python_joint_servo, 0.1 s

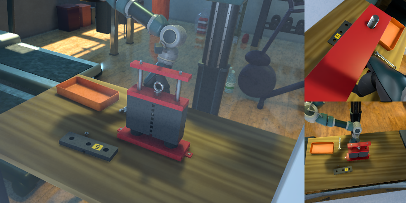R joints 71 35 -110 113 -130 76 0, 432 -52 936, 17 49 -85, 9 -87 -48, 26, tips 15 27 124, 23 69 125, 6 67 125, -10 40 66, -22 39 60. Torso joints 874. Base. Camera 1184 241 1395, -80 -35 -49, -44 90 7
arm.servo_j([1.245, 0.617, -1.927, 1.966, -2.271, 1.322, 0.003])
arm.gripper.move(0.026)
arm.move_thumb(0.015, 0.027, 0.124)
arm.move_index(0.023, 0.069, 0.125)
arm.move_middle(0.006, 0.067, 0.125)
arm.move_ring(-0.010, 0.040, 0.066)
arm.move_little(-0.022, 0.039, 0.060)
torso.move(0.874)
base.move(0.000, 0.000, 0.000)

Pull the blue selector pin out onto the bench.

arm.servo_j([1.245, 0.617, -1.927, 1.964, -2.273, 1.320, 0.000])
arm.gripper.move(0.019)
arm.move_thumb(0.015, 0.031, 0.124)
arm.move_index(0.023, 0.065, 0.125)
arm.move_middle(0.006, 0.062, 0.125)
arm.move_ring(-0.010, 0.040, 0.067)
arm.move_little(-0.021, 0.039, 0.060)
